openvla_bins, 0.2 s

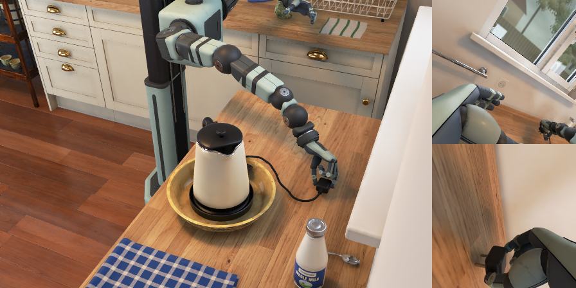R 300 109 1344, -11 99 5, 89 12 -43, 19, tips 13 20 105, 13 67 106, 5 36 62, -8 34 55. L 298 -466 1715, -32 66 -68, -95 -21 24, 81, tips 13 10 103, 18 -89 104, 3 -89 105, -11 -90 102. Camera 951, -3 -79 -61

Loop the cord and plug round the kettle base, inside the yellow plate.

126 113 141 128 121 123 5 129 136 126 129 120 126 128 128 126 128 128 126 128 128 128 128 128 128 255 128 128 128 128 128 128 128 128 128 128 128 128
